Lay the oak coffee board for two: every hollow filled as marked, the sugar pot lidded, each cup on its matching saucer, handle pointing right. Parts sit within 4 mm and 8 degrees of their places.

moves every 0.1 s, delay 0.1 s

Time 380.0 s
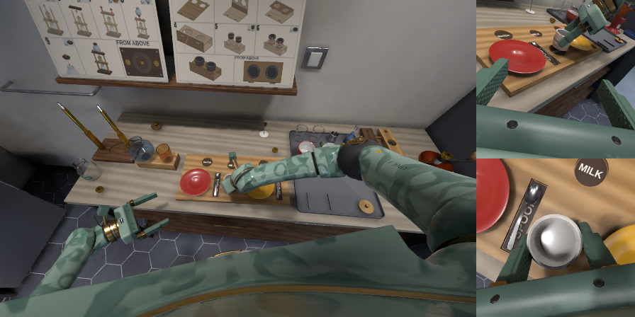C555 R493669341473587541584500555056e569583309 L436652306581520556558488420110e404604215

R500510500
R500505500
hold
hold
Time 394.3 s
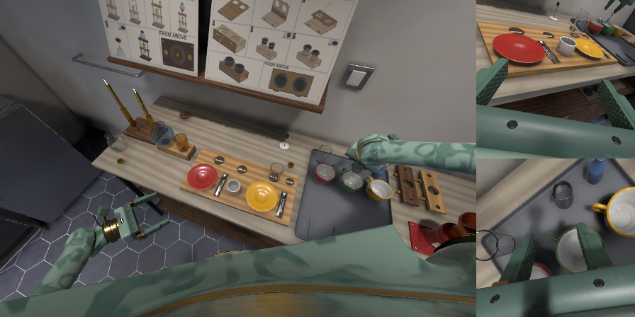C555 R627648351543583536563501423051e627555282 L436653306581520556558488420110e404604215

R559507498502510498500
R550506495501508498500
R535504495500505499500
R521503496500503499500
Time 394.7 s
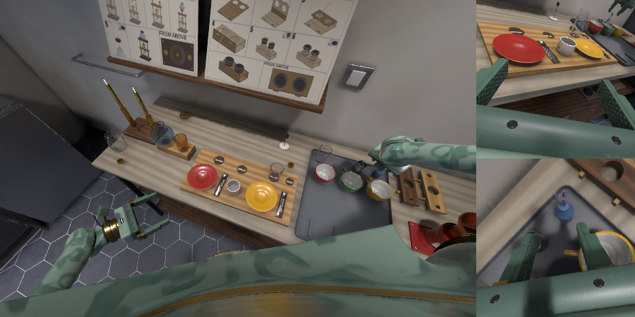C555 R647650349548582532554501416051e628555281 L436653306581520556558488420110e404604215

R510501497
hold
hold
hold
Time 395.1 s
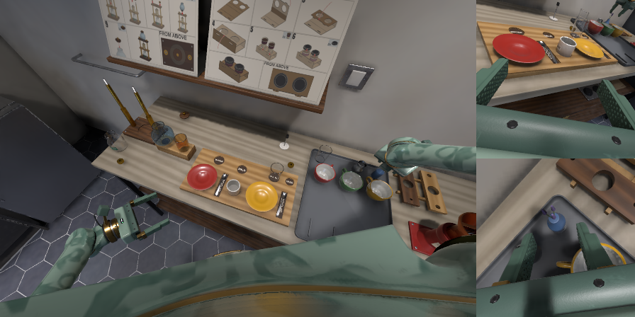C555 R651651348549581531553500415051e628555281 L436653306581520556558488420110e404604215

R501506502
R503513504
R507522506
R510528508501500500500
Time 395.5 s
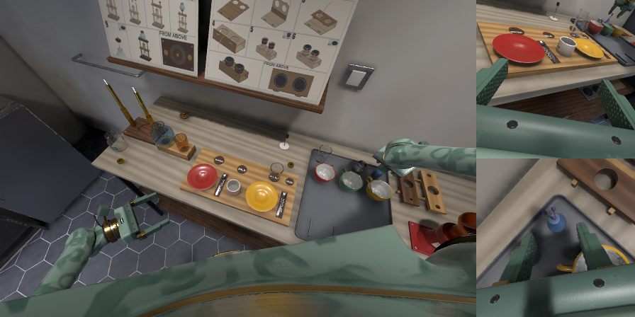C555 R652655350549581531553500415051e627557282 L436653306581520556558488420110e404604215

R512531508
R512530508
R510526506500500500500
R507520505
